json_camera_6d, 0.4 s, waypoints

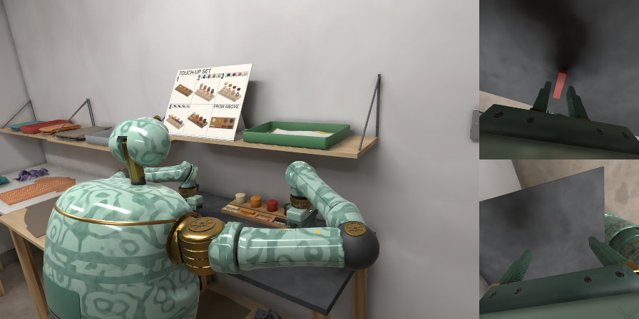R 192 246 946, 9 95 29, -61 28 -74, 110. L -199 257 1235, 1 99 15, 88 6 -47, 31. Base. Camera 613, -9 -95 -28
{"right": {"position": [0.192, 0.246, 0.946], "rotation": [0.791, 0.109, -0.602, -0.606, 0.279, -0.745], "gripper": 0.110}, "left": {"position": [-0.199, 0.257, 1.235], "rotation": [0.476, -0.141, 0.868, 0.879, 0.064, -0.472], "gripper": 0.031}, "base": [0.000, 0.000, 0.000]}

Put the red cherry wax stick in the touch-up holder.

{"right": {"position": [0.192, 0.246, 0.946], "rotation": [0.794, 0.116, -0.596, -0.603, 0.275, -0.749], "gripper": 0.110}, "left": {"position": [-0.198, 0.268, 1.239], "rotation": [0.470, -0.142, 0.871, 0.883, 0.059, -0.466], "gripper": 0.031}, "base": [0.000, 0.000, 0.000]}
